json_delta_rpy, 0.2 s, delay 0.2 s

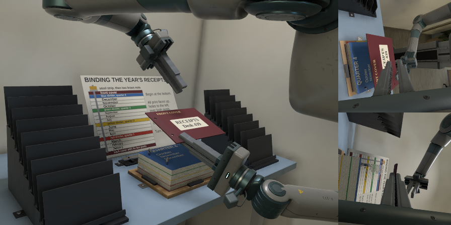R 403 109 152, 87 37 33, -34 -5 94, 2. L 519 53 275, -64 -32 -69, -70 -10 70, 14. Base. Camera -177 580 383, 80 -57 -21, -56 -82 10

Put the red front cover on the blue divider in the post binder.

{"right": {"position": {"x": 1.8, "y": -0.1, "z": -14.6}, "rotation": {"roll": -0.8, "pitch": 5.9, "yaw": 0.1}, "grip": 0.00}, "left": {"position": {"x": -37.2, "y": 17.8, "z": -13.1}, "rotation": {"roll": -0.6, "pitch": -6.8, "yaw": 1.6}}}
